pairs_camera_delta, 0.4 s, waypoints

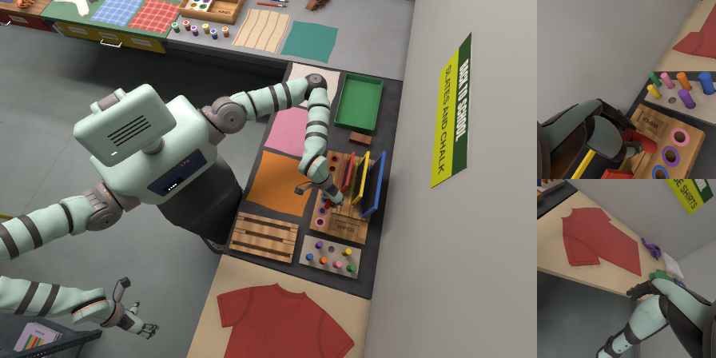R -387 433 800, -2 27 96, 66 73 -19, 81, tips 13 -10 103, 18 89 104, 3 90 105. L 216 82 894, 6 36 93, -83 -50 25, 15, tips 13 -23 105, 19 -51 106, 4 -50 105. Base. Camera 1049, -6 -35 -93

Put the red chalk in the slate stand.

R: position x=+0 y=+0 z=+0 | L: position x=+20 y=-74 z=+29 rotation rx=-0.1 ry=-2.2 rz=-5.4 grip=-15 thumb thumb_x=+2 thumb_y=-13 thumb_z=-3 index index_x=-2 index_y=+9 index_z=-3 middle middle_x=+0 middle_y=+3 middle_z=-2 | base forward=+0 left=+0 turn_left=+0.0
